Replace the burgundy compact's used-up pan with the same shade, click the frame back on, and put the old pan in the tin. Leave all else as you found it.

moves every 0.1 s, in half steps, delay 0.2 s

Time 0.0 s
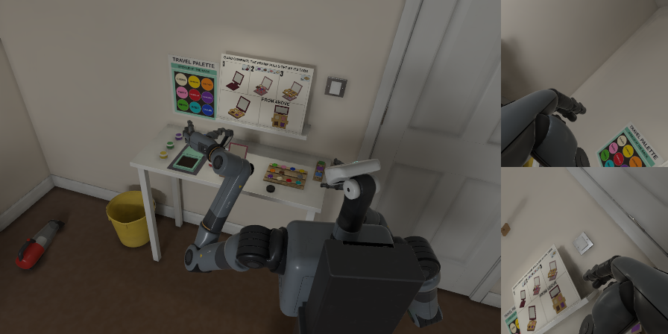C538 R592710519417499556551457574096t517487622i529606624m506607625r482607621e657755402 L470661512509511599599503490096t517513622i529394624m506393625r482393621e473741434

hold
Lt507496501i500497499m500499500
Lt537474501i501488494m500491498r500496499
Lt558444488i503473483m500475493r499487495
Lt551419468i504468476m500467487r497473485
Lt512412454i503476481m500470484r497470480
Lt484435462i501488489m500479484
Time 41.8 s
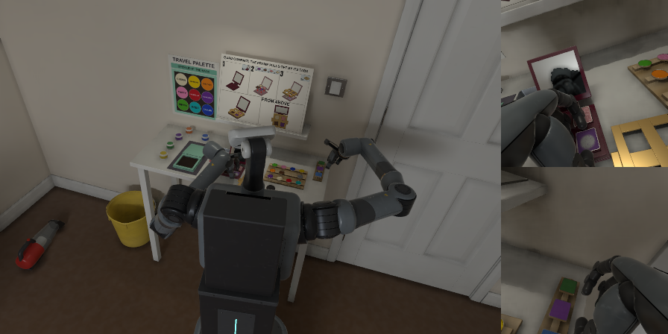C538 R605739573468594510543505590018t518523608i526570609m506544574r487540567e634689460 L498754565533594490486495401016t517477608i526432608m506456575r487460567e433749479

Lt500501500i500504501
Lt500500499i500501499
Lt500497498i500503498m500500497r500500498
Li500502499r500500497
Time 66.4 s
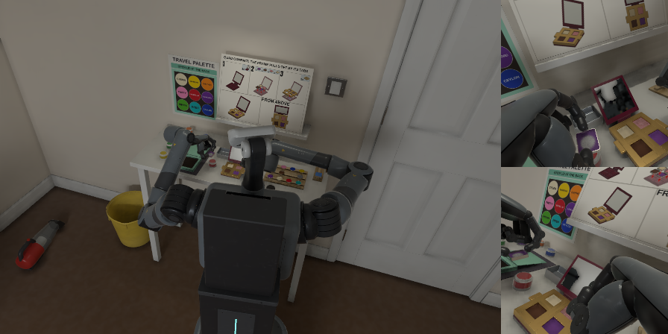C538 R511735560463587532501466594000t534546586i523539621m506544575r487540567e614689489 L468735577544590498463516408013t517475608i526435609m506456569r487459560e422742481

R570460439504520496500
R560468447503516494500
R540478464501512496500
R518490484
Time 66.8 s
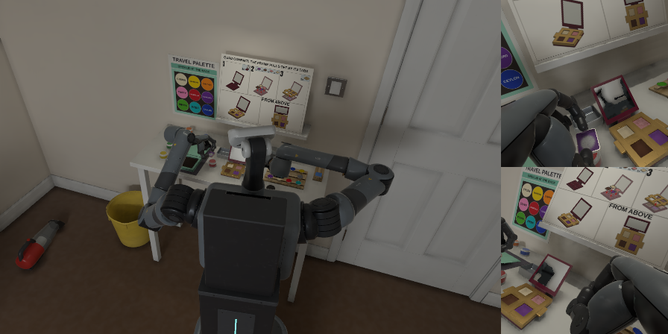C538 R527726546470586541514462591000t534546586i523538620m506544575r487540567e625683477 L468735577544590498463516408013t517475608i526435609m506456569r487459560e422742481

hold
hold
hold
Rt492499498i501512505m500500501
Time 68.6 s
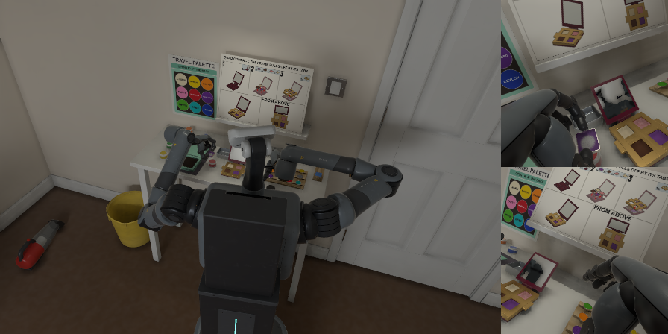C538 R531724543473587542517461591096t517487621i529606624m506607624r482607621e626681475 L468735577544590498463516408013t517475608i526435609m506456569r487459560e422742481

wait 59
L510504524490500502500
L522510549480500503500
L531514563477502503500
L534516566476502505500
L529514559482500505500t502496499i500503499
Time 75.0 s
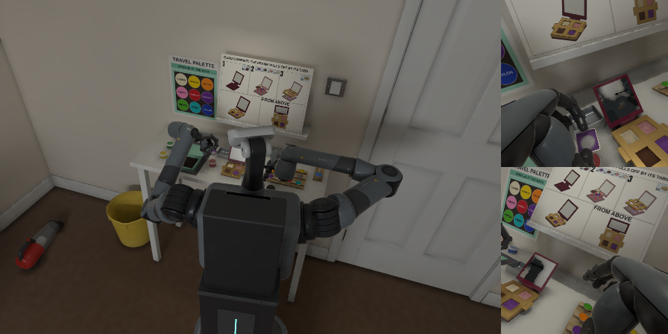C538 R531724543473587542517461591096t517487621i529606624m506607624r482607621e626681475 L472737585542590487462504408013t517475608i526435609m506456569r487459560e426736491

L525514549487498502500i500504498m500500499
L523516542493498502500
L522518538t501495498i500505498m500500498r500499499
L522518535m500500498r500499498
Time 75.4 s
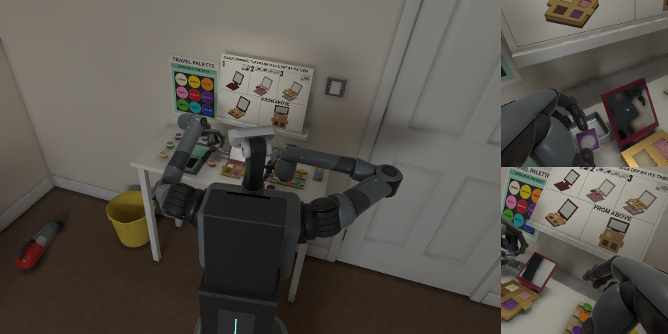C538 R531724543473587542517461591096t517487621i529606624m506607624r482607621e626681475 L478741596541588476462492408013t518475608i526435609m506456568r487459560e433727503

L520516531
L513510518
Lt501496498i500504498
hold
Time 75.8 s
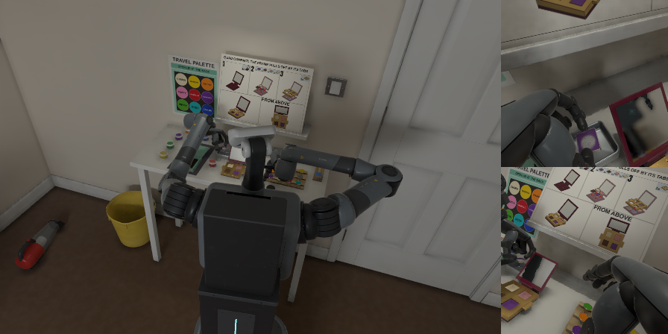C538 R531724543473587542517461591096t517487621i529606624m506607624r482607621e626681475 L482744603540588476462492408013t518475608i526435609m506456566r487458559e438724507

L499500499t500497499m500500501r500500501
Lm500500502r500501502
hold
Li500503499
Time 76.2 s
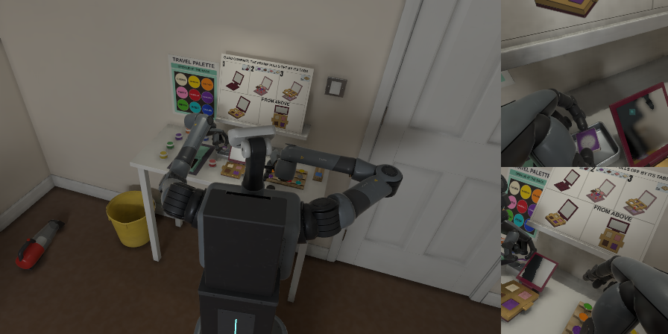C538 R531724543473587542517461591096t517487621i529606624m506607624r482607621e626681475 L482744603540588476462493408013t518475608i526435609m506456567r487458559e438724507

L500500500
L503508503
L507520504
L506526503501500499500
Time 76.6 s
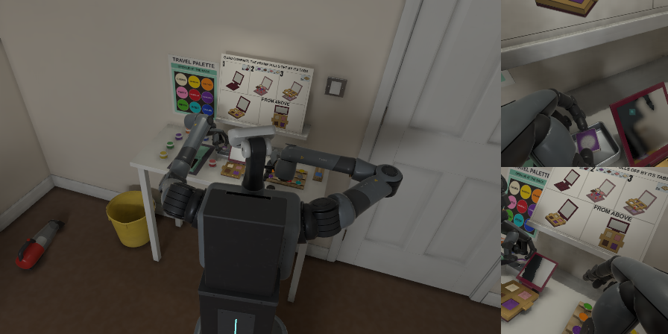C538 R531724543473587542517461591096t517487621i529606624m506607624r482607621e626681475 L482745603540588477462493408013t517475608i526435609m506456568r487459560e438724507

L501524501m500500501r500500501
L500514500t500499500i500501500
Lt500501500i500499500m500500499r500500499
Lm500500499r500500499
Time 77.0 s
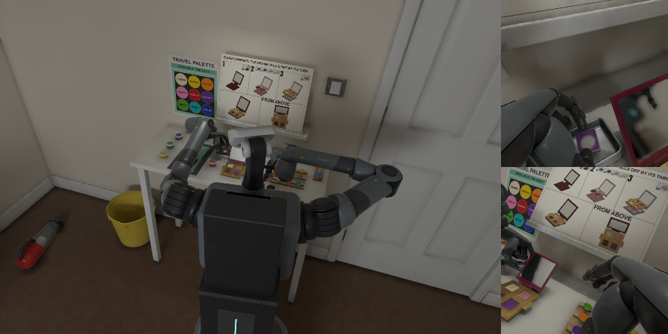C538 R531724543473587542517461591096t517487621i529606624m506607624r482607621e626681475 L483750603541588477462494408013t517475608i526435609m506456569r487459561e439726506

Lt500502500i500498500
L500500500i500497500m500500503r500501503
Li500498500m500500505r500501505
Lt500500499m500500505
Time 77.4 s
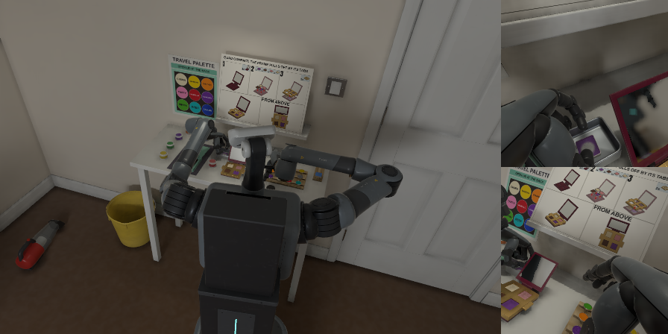C538 R531724543473587542517461591096t517487621i529606624m506607624r482607621e626681475 L483750603541588477462494408015t517476608i526433609m506456568r487459561e439726506

Lm500500504r500500503
Lr500500502
hold
Lm500500501
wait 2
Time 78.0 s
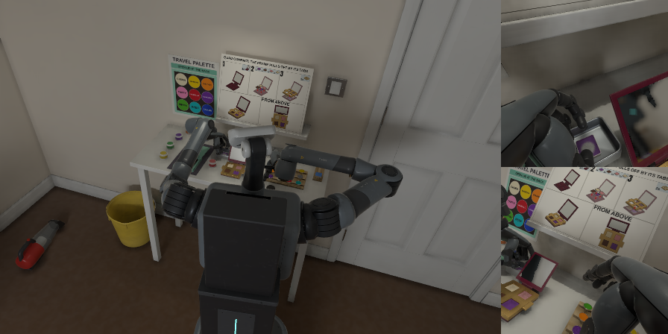C538 R531724543473587542517461591096t517487621i529606624m506607624r482607621e626681475 L483750603541588477462494408016t517476607i526432609m506456575r487460566e439726506

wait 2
L499488499
L494474494
L481462482
L468456469t500503500i500497500
L455456457507500498500t500508501i501491500
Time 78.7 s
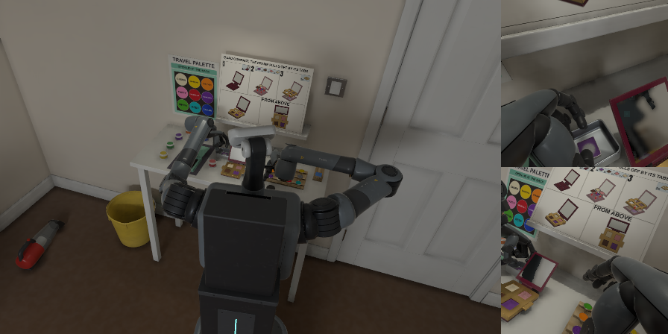C538 R531724543473587542517461591096t517487621i529606624m506607624r482607621e626681475 L481745602541588477462494408016t517476607i526432609m506456575r487460566e437726506

L448456447515498495500t500513506i501486506
L439456436523498494500t499515513i501483514
L434456431530498492500t500518514i501486514
L429458429532498492500t500518510i501485509
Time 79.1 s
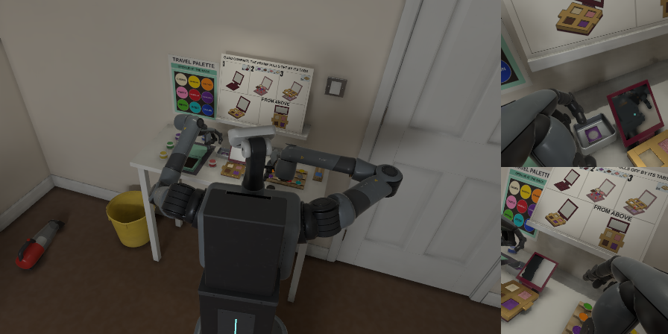C538 R531724543473587542517461591096t517487621i529606624m506607624r482607621e626681475 L470735591543589488464505407035t517489614i527417616m506456575r487460566e426733495

L431460431532498492500t500516503i501488503e469544417
L439464439528498494500t500511499i501490500
L452472451523498494500t500507498i501493498
L471484472513500496500
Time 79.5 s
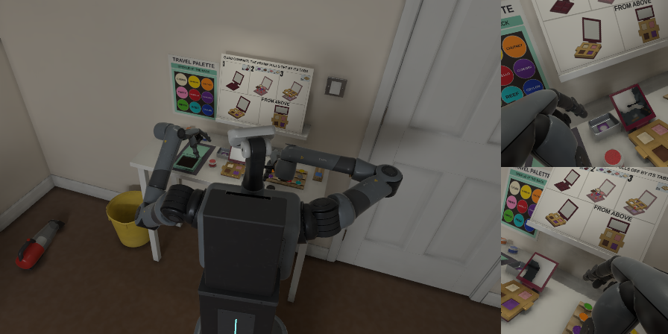C538 R531724543473587542517461591096t517487621i529606624m506607624r482607621e626681475 L455726576547587511467529410065t517509623i529399625m506456575r487460566e419742477

Li500497499
L500500500
hold
hold
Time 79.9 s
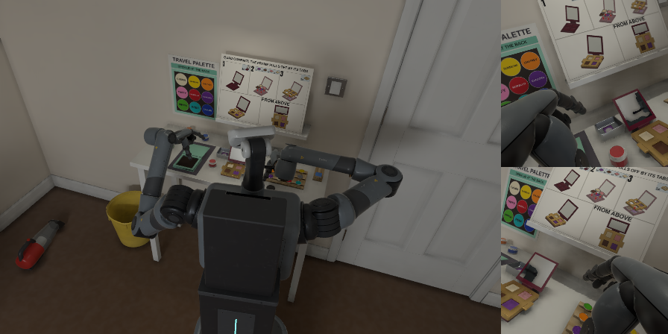C538 R531724543473587542517461591096t517487621i529606624m506607624r482607621e626681475 L452724573549586516468535412071t517513622i529394623m506456575r487460566e418744472

hold
hold
hold
hold
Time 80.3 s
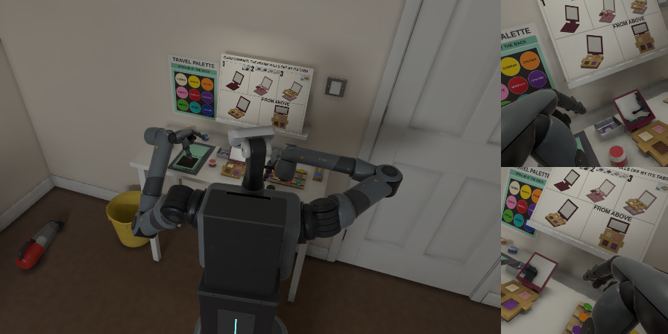C538 R531724543473587542517461591096t517487621i529606624m506607624r482607621e626681475 L452724573549586516468535412071t517513622i529394623m506456575r487460566e418744473

hold
hold
hold
hold
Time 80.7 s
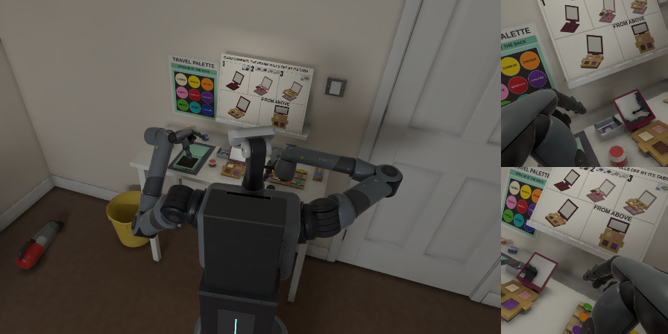C538 R531724543473587542517461591096t517487621i529606624m506607624r482607621e626681475 L452724573549586516468535412071t517513622i529394623m506456575r487460566e418744473

hold
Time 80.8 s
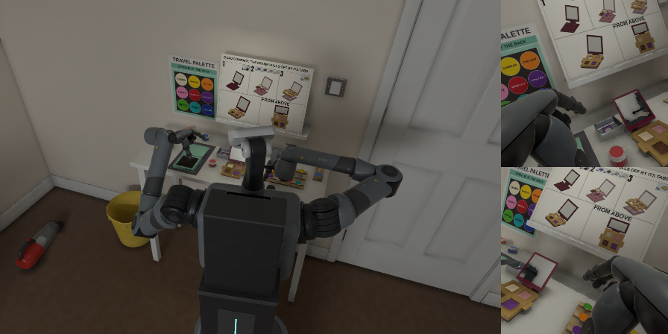C538 R531724543473587542517461591096t517487621i529606624m506607624r482607621e626681475 L452724573549586516468535412071t517513622i529394623m506456575r487460566e418744473

hold
hold
hold
hold
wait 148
done
